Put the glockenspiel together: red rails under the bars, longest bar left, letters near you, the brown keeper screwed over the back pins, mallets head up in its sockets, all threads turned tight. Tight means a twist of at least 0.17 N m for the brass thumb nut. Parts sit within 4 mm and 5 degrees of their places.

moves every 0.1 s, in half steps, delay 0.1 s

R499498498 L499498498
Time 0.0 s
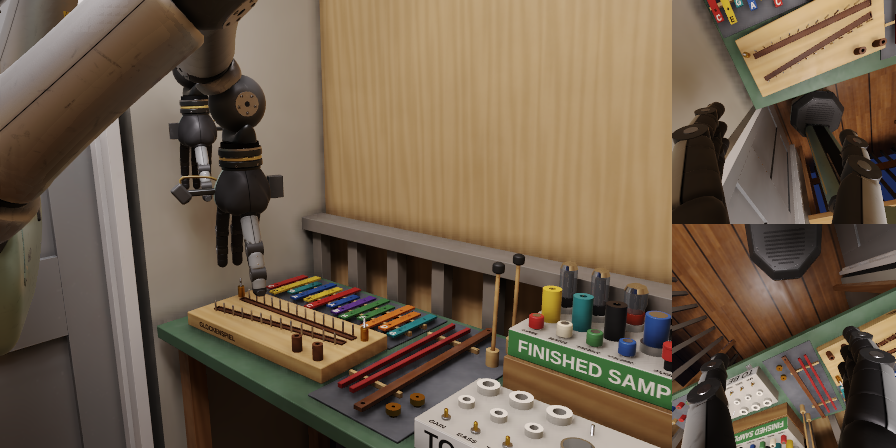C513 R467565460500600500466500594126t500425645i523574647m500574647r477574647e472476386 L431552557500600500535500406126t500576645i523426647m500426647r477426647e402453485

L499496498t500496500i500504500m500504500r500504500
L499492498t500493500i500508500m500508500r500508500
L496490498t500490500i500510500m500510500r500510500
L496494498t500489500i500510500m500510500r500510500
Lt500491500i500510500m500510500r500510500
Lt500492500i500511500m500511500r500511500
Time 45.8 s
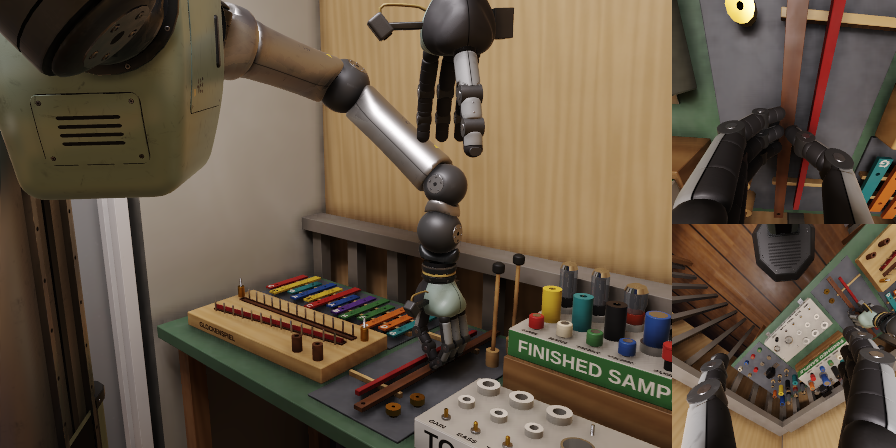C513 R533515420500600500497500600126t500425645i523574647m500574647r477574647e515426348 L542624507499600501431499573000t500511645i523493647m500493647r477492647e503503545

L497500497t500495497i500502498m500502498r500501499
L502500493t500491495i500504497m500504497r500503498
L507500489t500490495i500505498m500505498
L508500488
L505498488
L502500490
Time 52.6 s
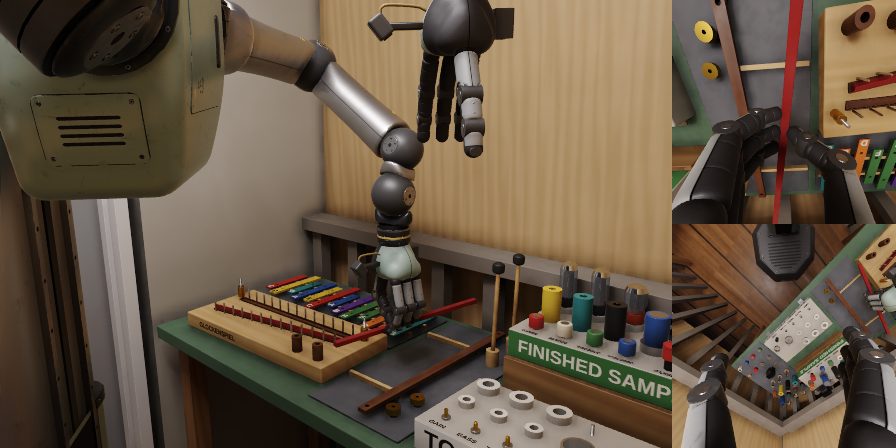C513 R533515420500600500497500600126t500425645i523574647m500574647r477574647e515426348 L522607512499600500446499584005t500512644i523489646m500489646r477489646e488493559

L439498549501536502500
L441498547501536502500
L441498547500538500500
L442498549500538500500
L442498549500536500500
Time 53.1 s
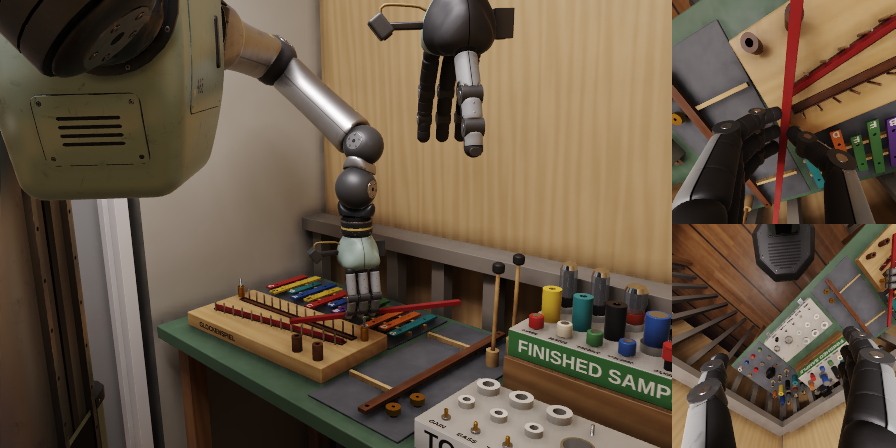C513 R533515420500600500497500600126t500425645i523574647m500574647r477574647e515426348 L505607526499600500478499598005t500512644i523489646m500489646r477489646e468490568

L443498551500536500500
L443498551500538500500
L446498548502538499500
L446496548502538499500
L448496550500536500500
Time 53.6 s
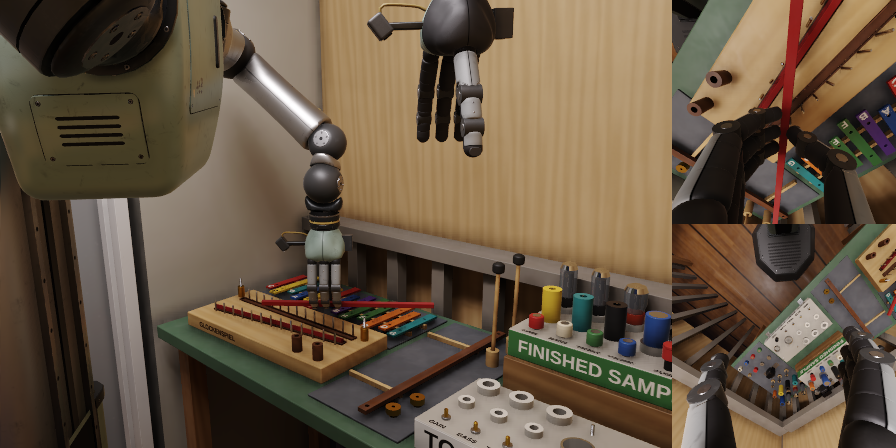C513 R533515420500600500497500600126t500425645i523574647m500574647r477574647e515426348 L490607540499600500513500599005t500512644i523489646m500489646r477489646e447486571

L448498550500538500500
L451498547502538499500e440488491
L449498548502536499500e440488491
L449496551500536500500e444486490
L448496550501538502500e451486489
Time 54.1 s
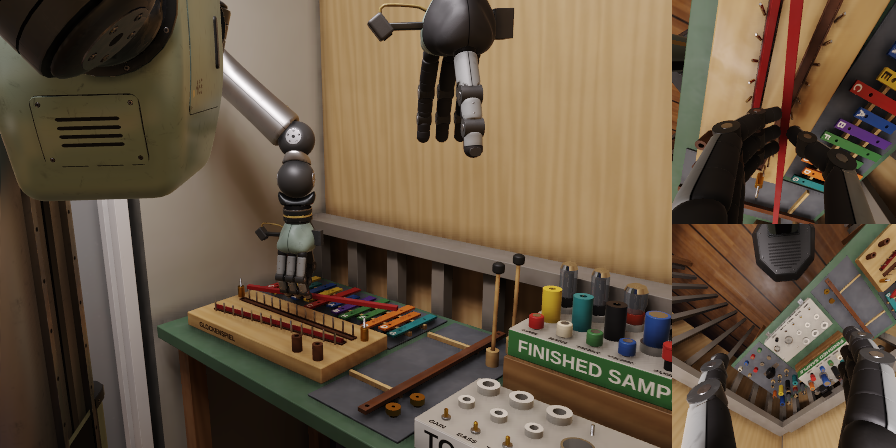C513 R533515420500600500497500600126t500425645i523574647m500574647r477574647e515426348 L476606554499600500546500589005t500512644i523489646m500489646r477489646e429482569

L452504546500536500500
L457518542500532500500
L469526529500524500500
L486526512
L496520501
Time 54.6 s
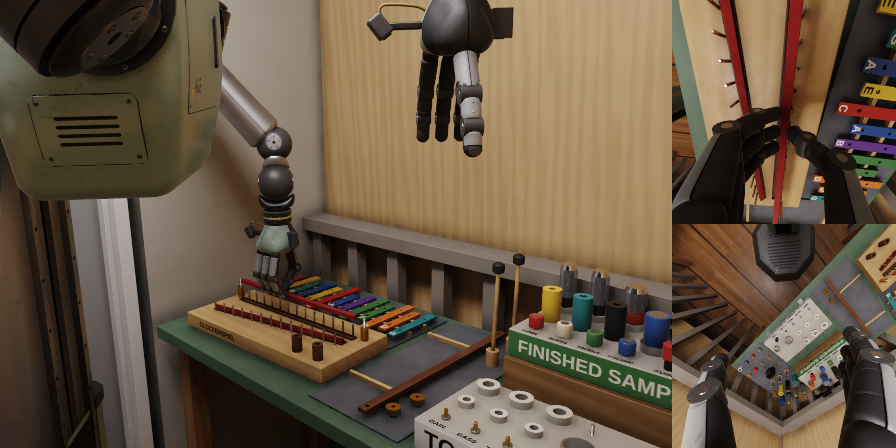C513 R533515420500600500497500600126t500425645i523574647m500574647r477574647e515426348 L466611564498600500568501573005t500512644i523489646m500489646r477489646e421479568

L497510497
hold
L497500497
hold
L499498498
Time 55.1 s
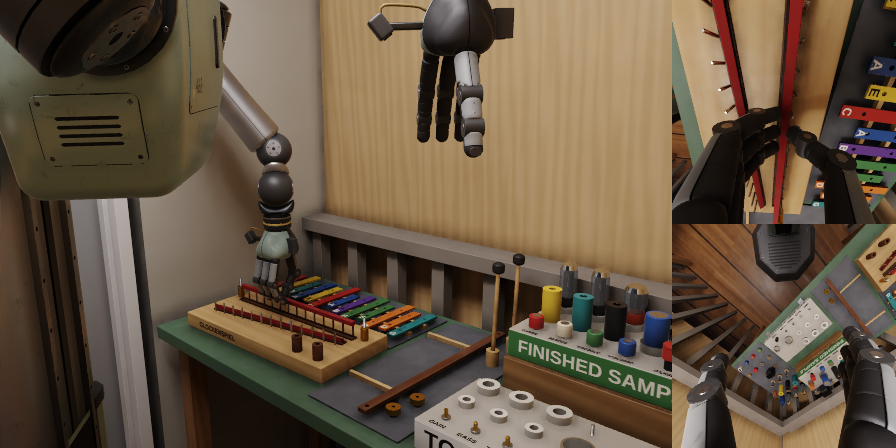C513 R533515420500600500497500600126t500425645i523574647m500574647r477574647e515426348 L466613564498600500568501573005t500512644i523489646m500489646r477489646e424480568

hold
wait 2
L496504498503500500500
L496510498503500503500
L497516497503500503500
L499520498e536506509
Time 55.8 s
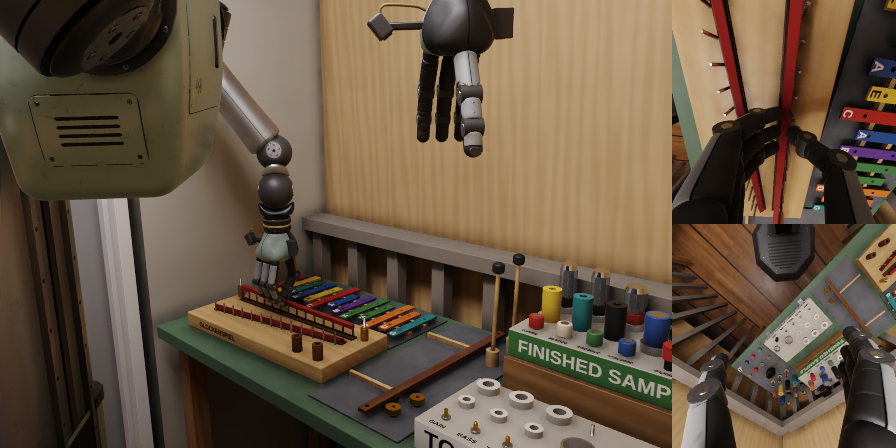C513 R533515420500600500497500600126t500425645i523574647m500574647r477574647e515426348 L465614564497600501568501573005t500512644i523489646m500489646r477489646e426480569

L499518498501500502500
L497512497
L497506497
L497502497e514502504
Le514500501
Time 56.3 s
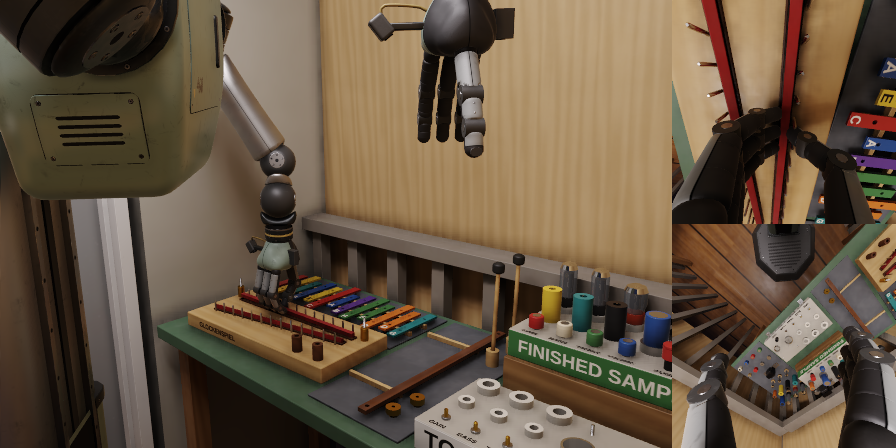C513 R533515420500600500497500600126t500425645i523574647m500574647r477574647e515426348 L465619564496600502568501573005t500512644i523489646m500489646r477489646e432481570

L497500497
hold
L500500497501502502500
L500498497
L502498496502500499500
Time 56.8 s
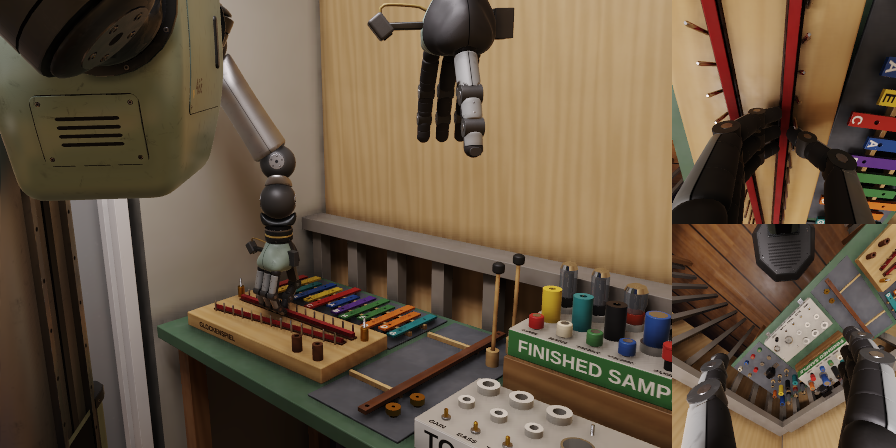C513 R533515420500600500497500600126t500425645i523574647m500574647r477574647e515426348 L465619564495600502569501573005t500512644i523489647m500489646r477489646e433481570

L502500496i500507497r500505498
L500500494
hold
hold
hold
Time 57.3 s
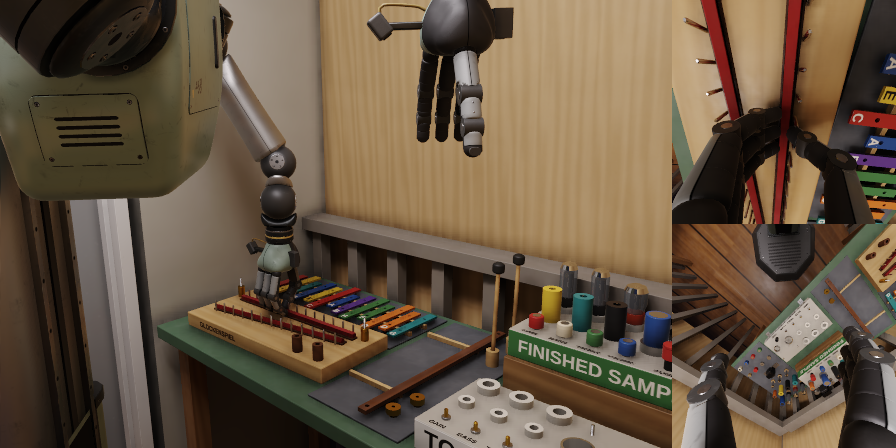C513 R533515420500600500497500600126t500425645i523574647m500574647r477574647e515426348 L466619564496600503569501573005t500512644i523489646m500489646r477489646e434481570

Lt500495498i500503499m500503499r500503499
Lt500501500i500500501m500501500r500501500
Li500499500m500499500r500499500
hold
Lt500501500i500499500m500499500r500499500
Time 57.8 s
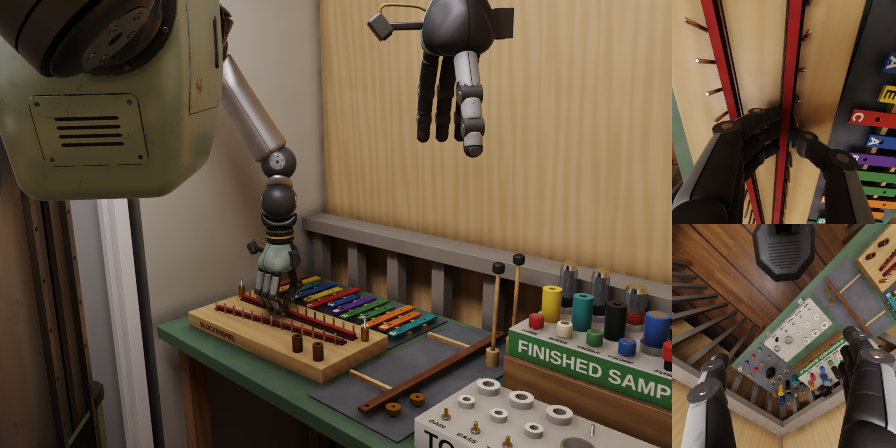C513 R533515420500600500497500600126t500425645i523574647m500574647r477574647e515426348 L466619564496600503569501573007t500514645i523488647m500488647r477489646e434481570

Li500498500m500498500r500499500
Lt500504500i500496500m500496500r500496500
Lr500496500
hold
hold
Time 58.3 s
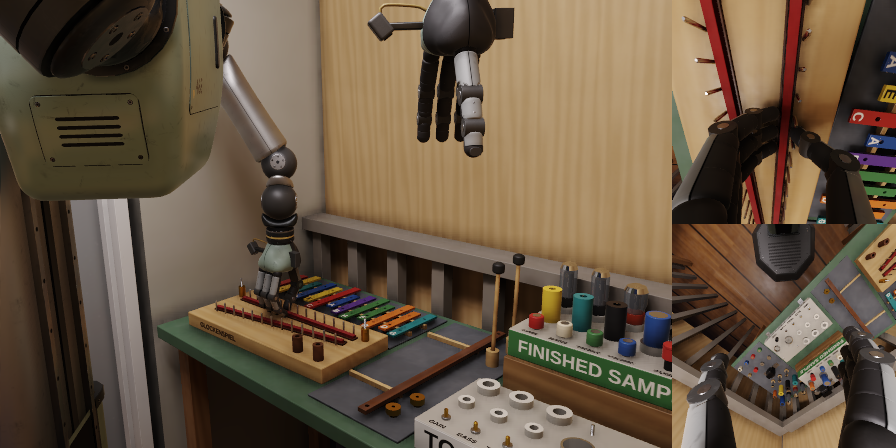C513 R533515420500600500497500600126t500425645i523574647m500574647r477574647e515426348 L466619564496600503569501573014t500516645i523485647m500485647r477485646e434481570

Lt500501500m500499500
hold
Lt500501500
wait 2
L499486498
L500472500499498498500
L505460506499490498500
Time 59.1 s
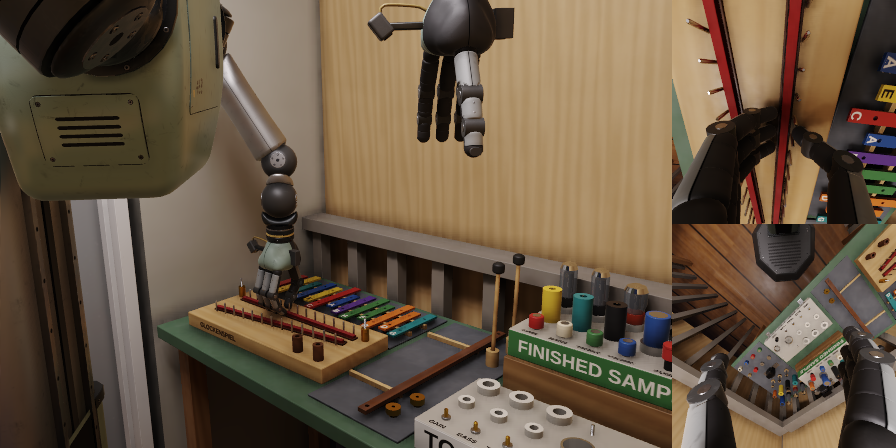C513 R533515420500600500497500600126t500425645i523574647m500574647r477574647e515426348 L466618564496600503569501573018t500519645i523484647m500483647r477484646e433481570

L513458515500478500500r500499501
L525470529500460500500
L535488541499446498500
L541498549499440498500
L543500548500440500500
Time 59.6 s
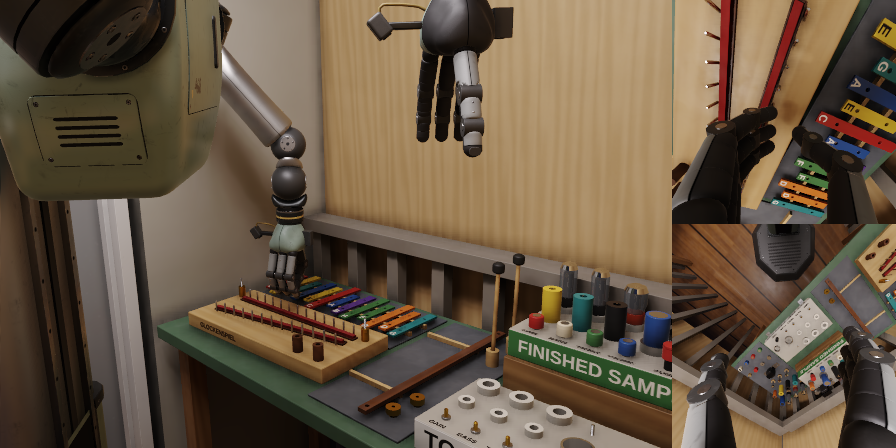C513 R533515420500600500497500600126t500425645i523574647m500574647r477574647e515426348 L472611571497600501540501592018t500519645i523484647m500483647r477482647e429479569

L542498546502440499500
L537496544502440499500
L536496546502438499500
L539498546500440497500
L539498546502440499500
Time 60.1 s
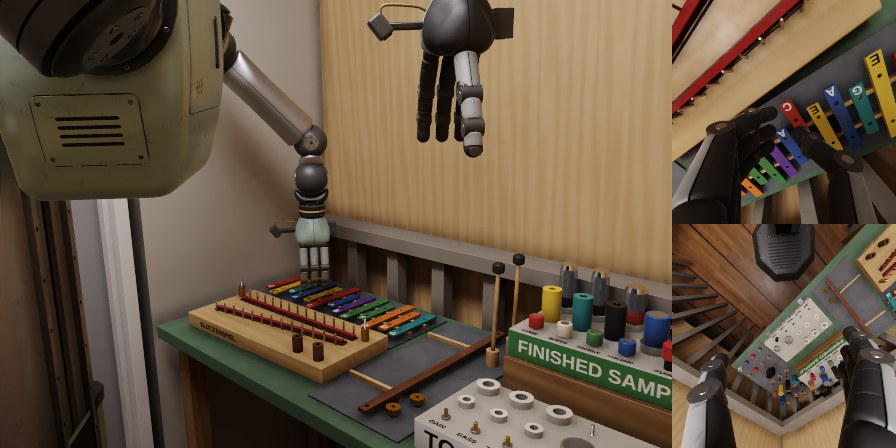C513 R533515420500600500497500600126t500425645i523574647m500574647r477574647e515426348 L484611585497600500483499599018t500519645i523484647m500483647r477482647e438482571

L539498546502440499500
L539500546502440499500
L535504541502444499500
L523508528500462500500
L509512511500482500500
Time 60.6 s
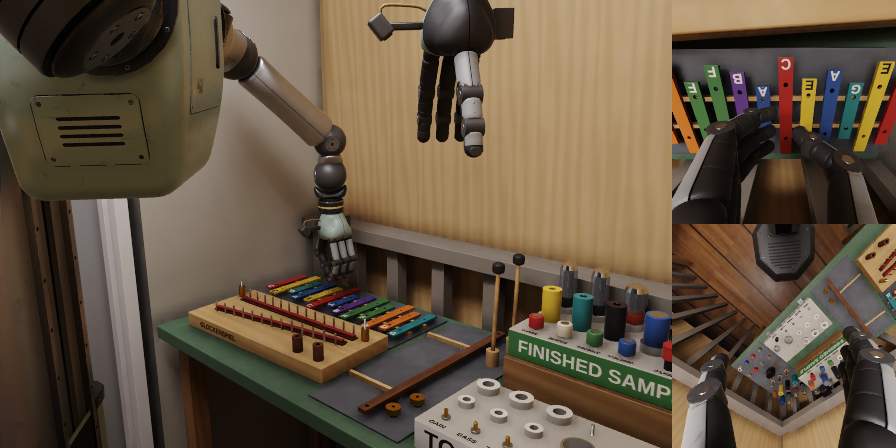C513 R533515420500600500497500600126t500425645i523574647m500574647r477574647e515426348 L495612597498600500435499576018t500519645i523484647m500483647r477482647e448486571

L501510502
L500506500502498499500
hold
hold
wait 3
L496510498i500501500r500501500
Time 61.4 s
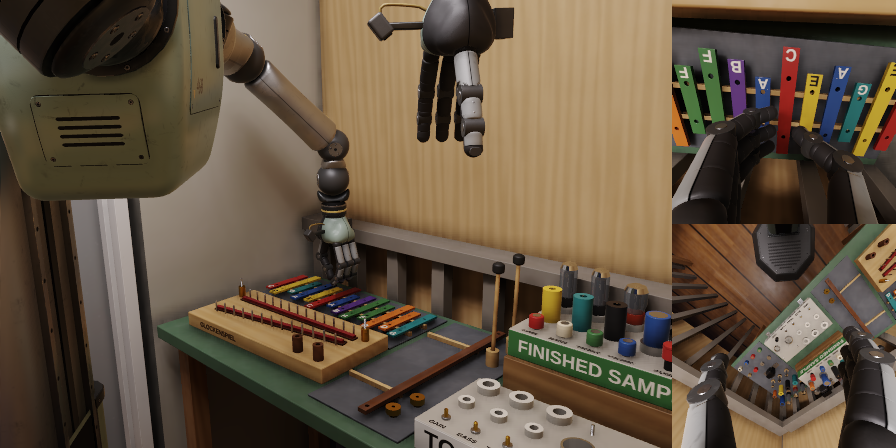C513 R533515420500600500497500600126t500425645i523574647m500574647r477574647e515426348 L496614599499600501431499572018t500519645i523484647m500483647r477482647e452488570

L496526498t500496499i500503499m500502499r500503499
L497540500500502500500t500499500i500502500m500501500r500502500e537518495
L497546500t500497499i500502499r500502499e542524494
L500534500t500492497i500504498m500504499r500505498e535520494
L496522498t500501500i500501500m500499500r500501500
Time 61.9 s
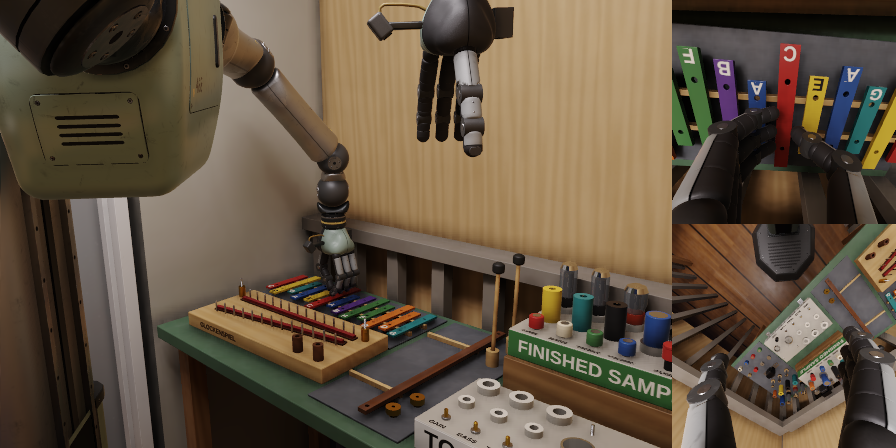C513 R533515420500600500497500600126t500425645i523574647m500574647r477574647e515426348 L495622599499600500431499573015t500517644i523486646m500484646r477485647e458491569

L497510497t500497499i500501500m500502499r500502500
L496510498m500501500
L497510500
Li500500501
hold
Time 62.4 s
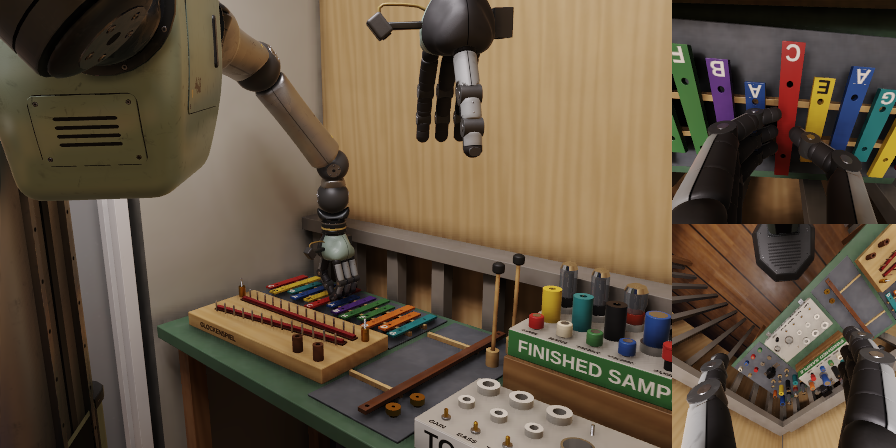C513 R533515419500600500497500600126t500425645i523574647m500574647r477574647e515426348 L495625599499600501431499573011t500515643i523488645m500486646r477487646e460493569

hold
L496504498
L497498500
L497494500
L497490500
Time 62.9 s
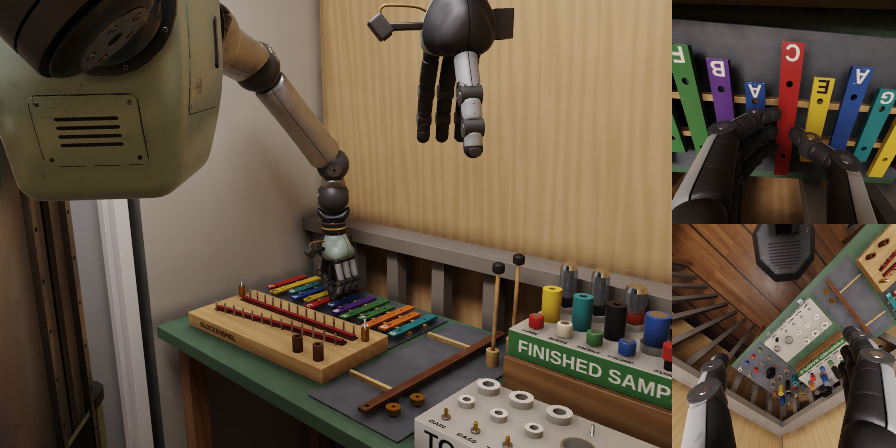C513 R533515420500600500497500600126t500425645i523574647m500574647r477574647e515426348 L495625599499600500431499573011t500515643i523488645m500486646r477487646e460493569

L496490498
Lt500498500i500501500m500501500r500502500
L499494496t500503502i500498501m500500501r500498501
hold
hold
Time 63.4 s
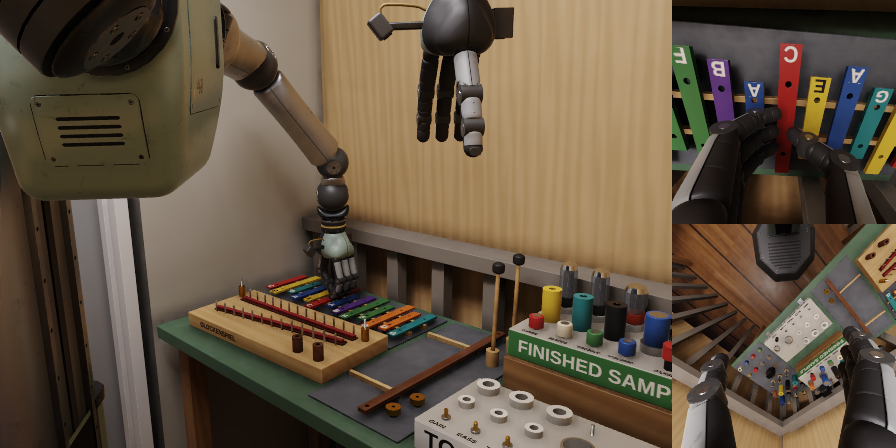C513 R533515420500600500497500600126t500425645i523574647m500574647r477574647e515426348 L495623599499600501431499573008t500513643i523488646m500487646r477488646e458492569

Lr500499500
L499496498
L499488498
L499478498
L497476497
